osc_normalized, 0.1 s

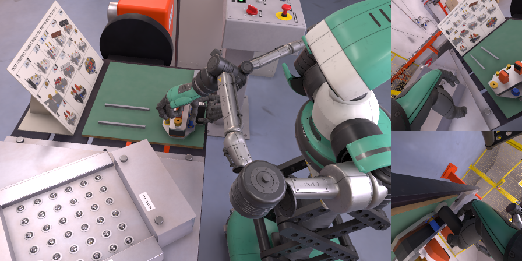R 394 -250 79, 97 15 -19, -22 89 -39, 29, tips 15 17 124, 15 76 125, 6 44 75, -10 40 65, -22 40 58. L 479 -104 207, -1 1 -100, -98 19 1, 60, tips 15 -9 125, 24 -84 126, 6 -84 125, -10 -40 66, -21 -39 59. Base. Camera 556 648 951, -12 -68 -73, -99 9 7

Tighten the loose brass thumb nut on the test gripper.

[-0.010, 0.003, 0.025, 0.015, 0.076, -0.001, 0.41, 0.000, 0.000, 0.000, 0.000, 0.000, 0.000, 0.000, 0.000, 0.000, 0.001, -0.001, 0.006, 0.000, 0.000, 0.000, 0.000, 0.000, 0.000, 0.000, 0.000, 0.000, -0.25, 0.000, 0.000, 0.000, 0.000, 0.000, 0.000, 0.000, 0.000, 0.000, 0.000, 0.000, 0.000, 0.000, 0.000, 0.000, 0.000, 0.000, 0.000]
